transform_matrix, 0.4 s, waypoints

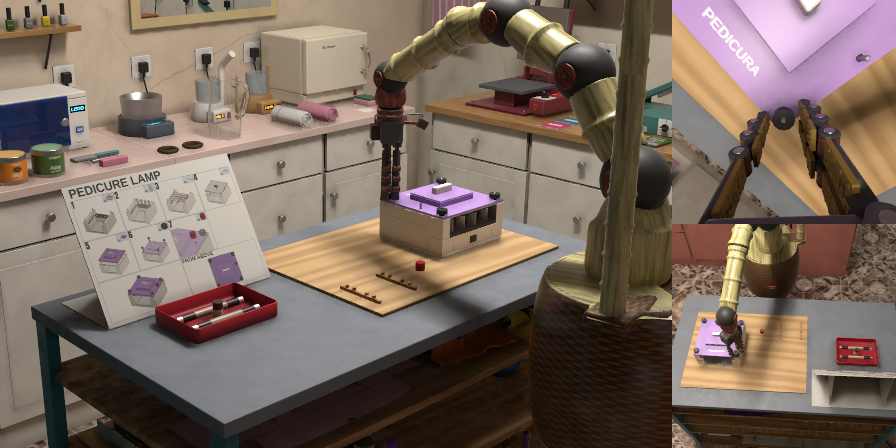R 745 -191 139, 1 0 -100, -72 69 -1, 35. Base. Camera -692 1731 844, 61 -73 -31, -77 -64 0
matrix: -0.695 -0.719 0.008 0.745 -0.719 0.695 -0.003 -0.191 -0.003 -0.008 -1.000 0.139; gripper: 0.035
base: 0.000 0.000 0.000

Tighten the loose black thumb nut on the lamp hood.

matrix: 0.193 -0.981 0.005 0.745 -0.981 -0.193 -0.005 -0.191 0.006 -0.004 -1.000 0.139
